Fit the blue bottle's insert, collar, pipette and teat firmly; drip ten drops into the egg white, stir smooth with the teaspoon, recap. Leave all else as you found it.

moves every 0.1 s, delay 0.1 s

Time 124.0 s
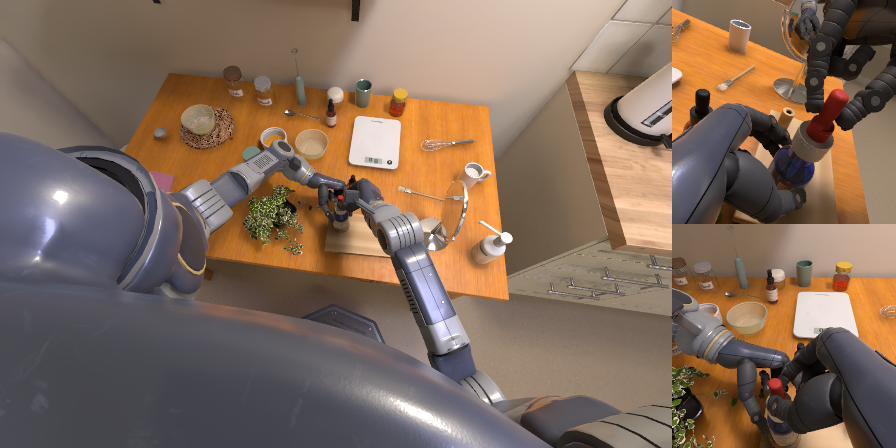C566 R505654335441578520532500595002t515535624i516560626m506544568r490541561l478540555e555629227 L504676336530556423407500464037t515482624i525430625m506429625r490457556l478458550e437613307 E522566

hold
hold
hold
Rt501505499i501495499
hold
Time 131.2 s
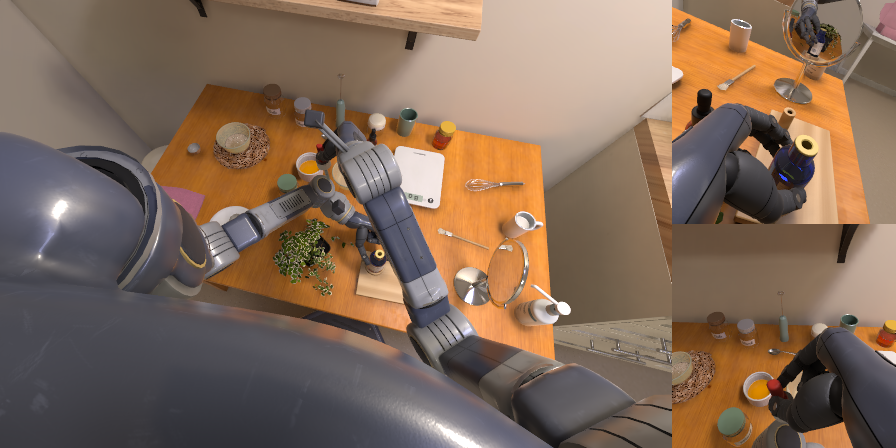C566 R494618346444578528544500590002t514535624i516559626m507544571r490540563l479540557e545624252 L529676303522556420404500473037t515482624i525430625m506429625r490457556l478458550e440623290 E522566

L509500486500502500500 B509510506
L508499486 B509510505
Rt502503500 L508500487 B508509505
R501499499 L508500488500501500500 B507508505
L506499489 B507508504
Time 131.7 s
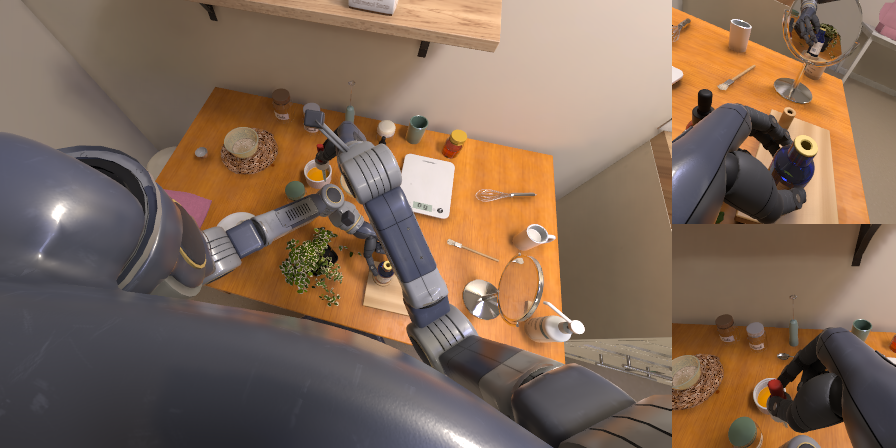C566 R494618346444578528544500590002t514535625i516559626m507544571r490540563l479540557e545624252 L534676296520556419403500475037t515482624i525430625m506429625r490457556l478458550e441624288 E522566

L506499490 B506507504
L505500491 B505506503
L505500492501501500500 B505506503
L504500493 B505505503
L503500495 B503503502
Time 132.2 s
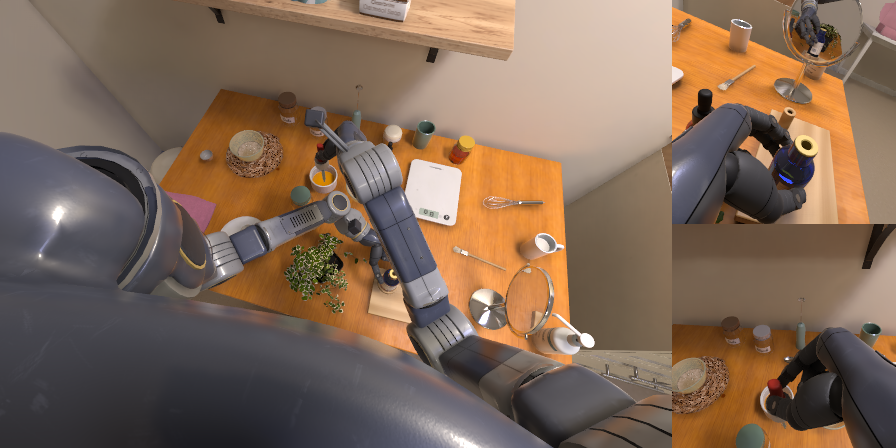C566 R494618346444578528544500590002t516535625i516559626m507544571r490540563l479540557e545624252 L537676291519556419403500477037t515482624i525430625m506429625r490457556l478458550e442625286 E522566

L502500496 B502503501
L501500496500500500500
B501501501
L501500498
L501500498 B501501500
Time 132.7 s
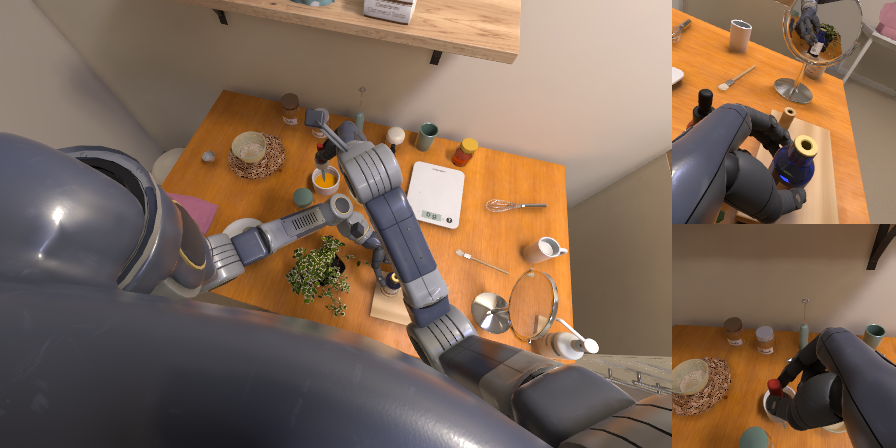C566 R494618346444578528544500590002t516535625i516559626m507544571r490540563l479540557e545624252 L538676289519556419403500477037t515482624i525430625m506429625r490457556l478458550e443625285 E522566

L501499497 B501501501
L502499496 B502502501
L503500495500501500500 B503503502
L503500494 B504504502
L503499494 B504504502
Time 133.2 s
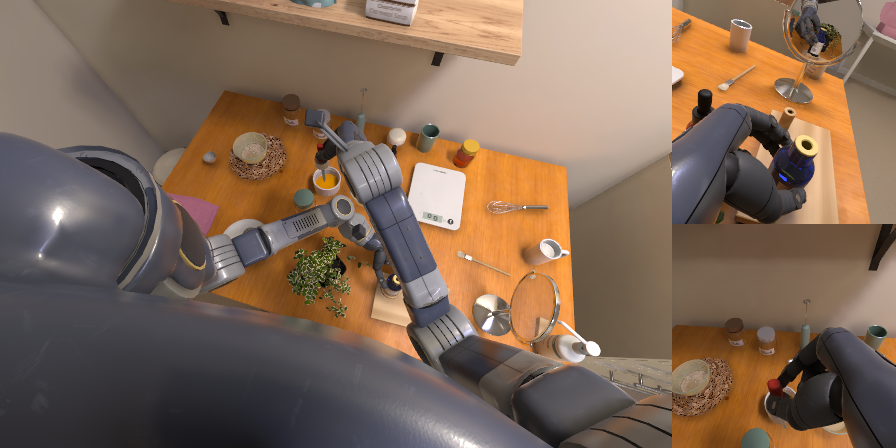C566 R494618346444578528544500590002t516535625i516559626m507544571r490540563l479540557e545624253 L539676288518556419402500478037t515482624i525430625m506429625r490457556l478458550e443625286 E522566

L504500492 B504505502
Rt500504499 L505500491500501499500 B505506503
L505499491 B505506504
L505499491500501500500e501500502 B506506504
L506500489e501500502 B506507504
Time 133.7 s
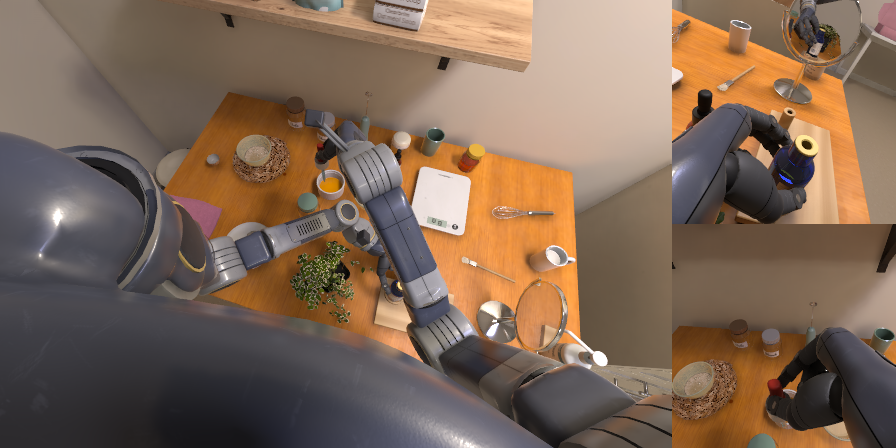C566 R494618346444578528544500590002t515535625i516559626m507544571r490540563l479540557e545624253 L542676284518556419402500479037t515482624i525430625m506429625r490457556l478458550e444625284 E522566

L506500489 B506508504
L506499489500501500500 B506508504
L506499489 B507507504
L506500489 B507507504
L506500488500501500500 B507508504
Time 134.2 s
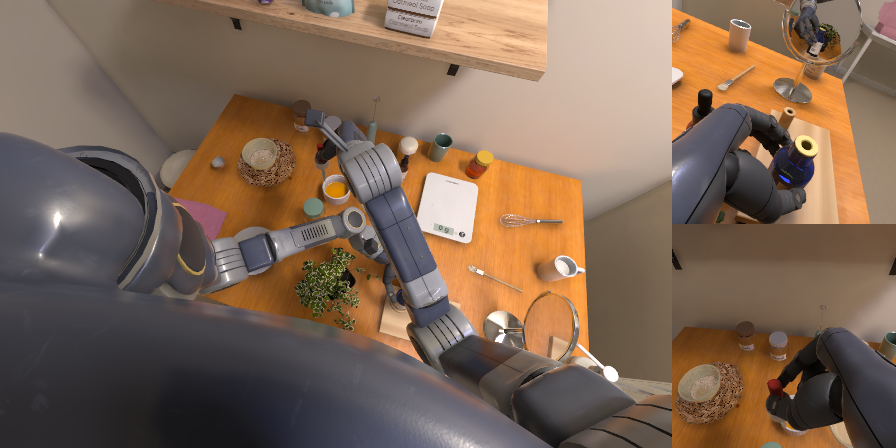C566 R494618346444578528544500590002t515535625i516559626m507544571r490540563l479540557e545624253 L545676279516556419402500481037t515482624i525430625m506429625r490457556l478458550e445626284 E522566

L506500488 B507508504
L506499489 B507508504
L506499489500501500500 B507508504
L505500489 B506507504
L505500490 B506507504
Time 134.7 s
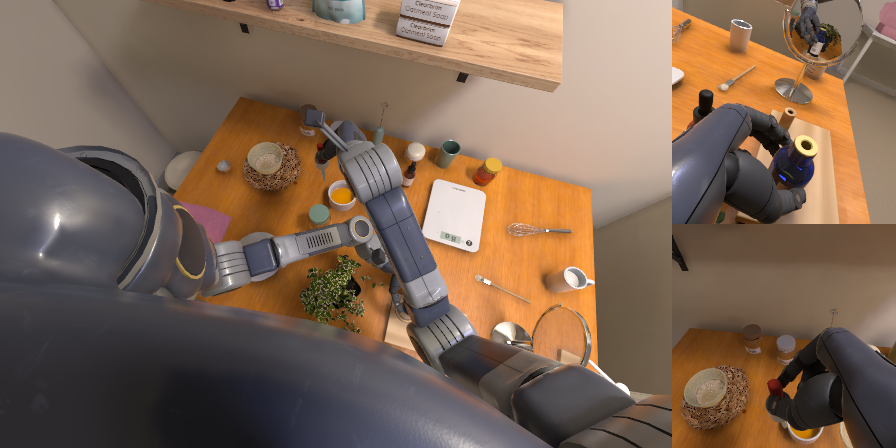C566 R494618346444578528544500590002t515535625i516559626m507544571r490540563l479540557e545624253 L548676273514556418402500482037t515482624i525430625m506429625r490457556l478458550e447626283 E522566

L505500490 B506507504
L504500491500501500500 B505506503
L504500492 B505505503
L504500493 B504505503
L503500494 B504504503
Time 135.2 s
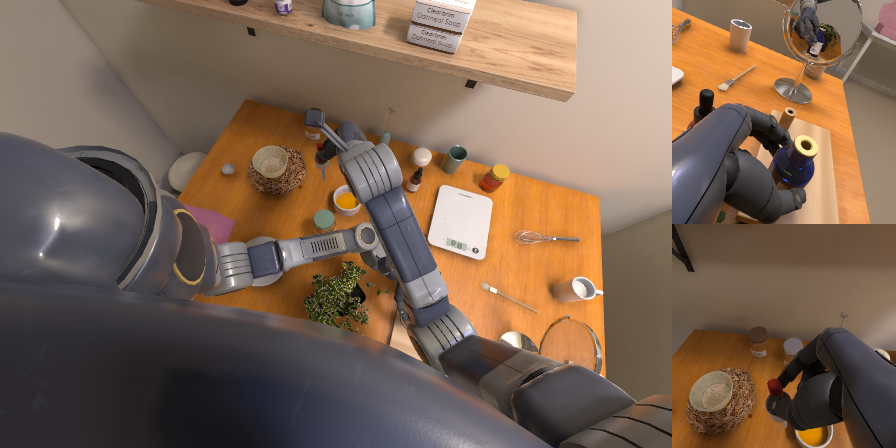C566 R494618346444578528544500590002t515535625i516559626m507544571r490540563l479540557e545624252 L551676268513556418401500484037t515482624i525430625m506429625r490457556l478458550e449626283 E522566

L502500494 B503503502
L502500495501501500500 B503503501
L502500496 B502503501
hold
hold
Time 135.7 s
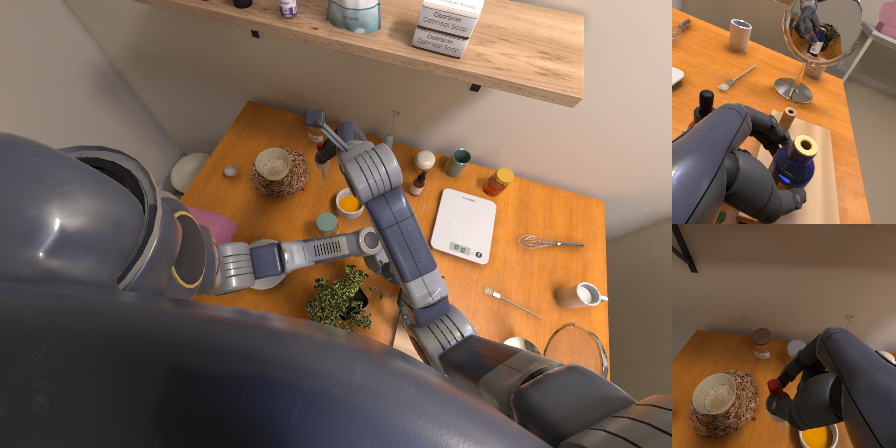C566 R494618346444578528544500590002t515535625i516559626m507544571r490540563l479540557e545624253 L552676265513556418401500484037t515482624i525430625m506429625r490457556l478458550e449626283 E522566

L500500498
hold
B501501501
L500500498
L500500498 B501501501
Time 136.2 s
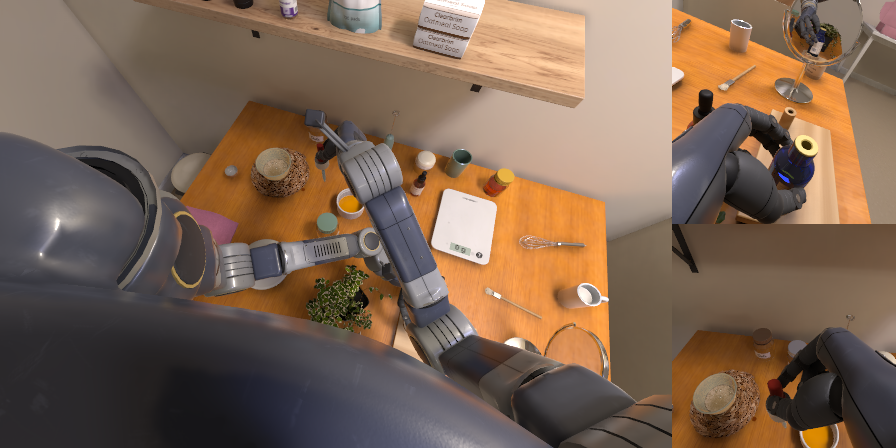C566 R494618346444578528544500590002t515535625i516559626m507544571r490540563l479540557e545624253 L552676265513556418401500484037t515482624i525430625m506429625r490457556l478458550e449627283 E522566

L501500497 B501501501
L501500497 B502502501
L501500497 B502502501
L501500497 B502502501
L501500496500501500500 B502503501
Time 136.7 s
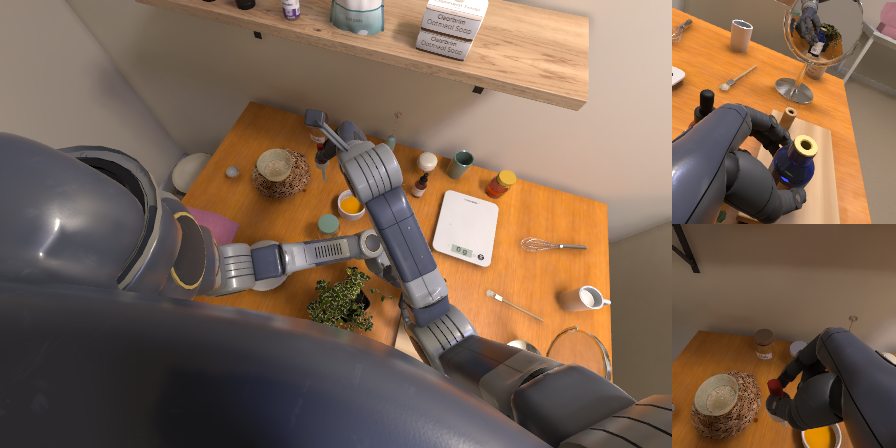C566 R494618346444578528544500590002t515535625i516559626m507544571r490540563l479540557e545624253 L553676264513556418401500484037t515482624i525430625m506429625r490457556l478458550e449627283 E522566

L502500496 B502503501
L502500496 B503503501
L502500495 B503503502
L502500495 B503503502
L502500495 B503503502
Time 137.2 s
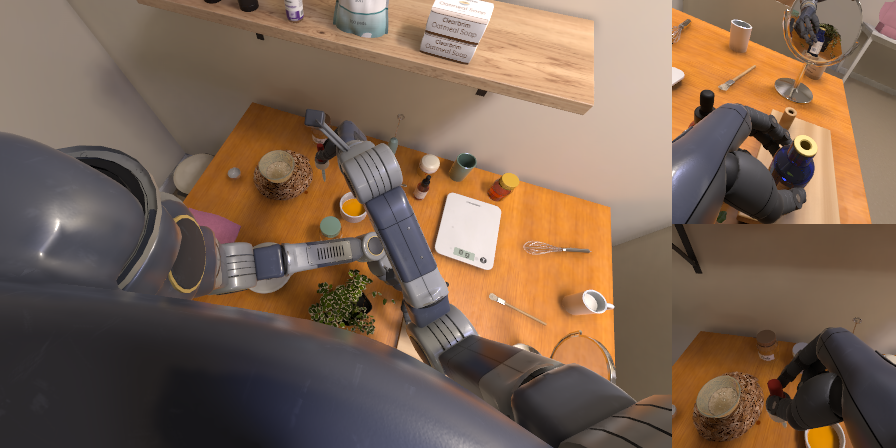C566 R494618346444578528544500590002t515535625i516559626m507544571r490540563l479540557e545624253 L554676262512556418401500485037t515482624i525430625m506429625r490457556l478458550e450627283 E522566

L502500494 B503503502
L502500494500501500500 B503504502
L502500494 B503504502
L502500495 B503504502
L503500494 B503504502
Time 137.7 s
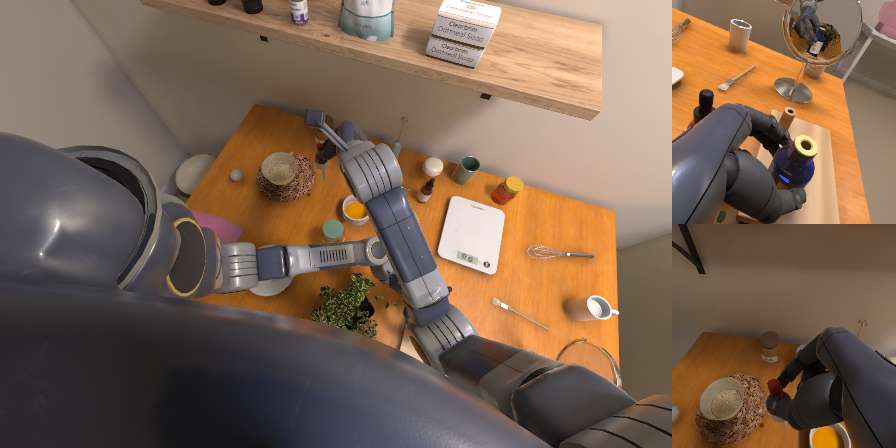C566 R494618346444578528544500590002t515535625i516559626m507544571r490540563l479540557e545624253 L555676259511556418401500486037t515481624i525430625m506429625r490457556l478458550e451627284 E522566

L503500494 B504504502
L502500494 B504504502
L502500494500501500500 B503504502
L503500494e503498506 B503504502
L503500494e502499505 B504504502
